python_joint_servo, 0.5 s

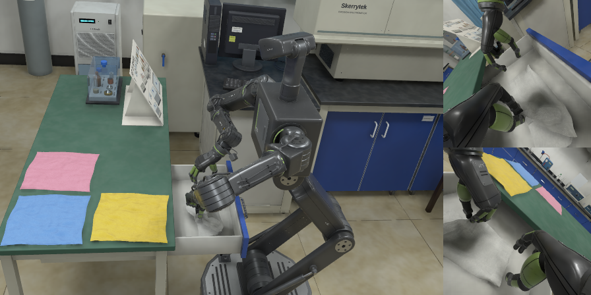R joints 37 45 -89 143 2 -94 84, 273 -106 774, -1 0 -100, 99 13 -1, 50, tips 15 14 124, 24 80 125, 6 80 126, -10 40 66, -21 39 60. L joints 87 35 -132 120 39 -19 32, 302 48 737, 0 0 -100, -12 99 0, 0, tips 14 -35 125, 19 -49 125, 8 -49 126, -10 -43 56, -22 -42 51. Torso joints 382. Base. Camera 494 1369 1918, -16 -82 -55, -99 13 9
right.servo_j([0.653, 0.778, -1.559, 2.501, 0.031, -1.641, 1.462])
right.gripper.move(0.050)
right.move_thumb(0.015, 0.014, 0.124)
right.move_index(0.024, 0.080, 0.125)
right.move_middle(0.006, 0.080, 0.126)
right.move_ring(-0.010, 0.040, 0.066)
right.move_little(-0.021, 0.039, 0.060)
left.servo_j([1.515, 0.603, -2.312, 2.089, 0.673, -0.336, 0.557])
left.gripper.move(0.000)
left.move_thumb(0.014, -0.035, 0.125)
left.move_index(0.019, -0.049, 0.125)
left.move_middle(0.008, -0.049, 0.126)
left.move_ring(-0.010, -0.043, 0.056)
left.move_little(-0.022, -0.042, 0.051)
torso.move(0.382)
base.move(0.000, 0.000, 0.000)

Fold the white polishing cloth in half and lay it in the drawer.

right.move_thumb(0.015, 0.015, 0.124)
right.move_index(0.024, 0.079, 0.125)
right.move_middle(0.007, 0.079, 0.126)
right.move_ring(-0.010, 0.041, 0.065)
left.servo_j([1.465, 0.656, -2.262, 2.152, 0.614, -0.413, 0.588])
left.move_thumb(0.019, -0.066, 0.113)
left.move_index(0.020, -0.036, 0.120)
left.move_middle(0.004, -0.036, 0.119)
left.move_ring(-0.010, -0.043, 0.055)
left.move_little(-0.021, -0.041, 0.052)
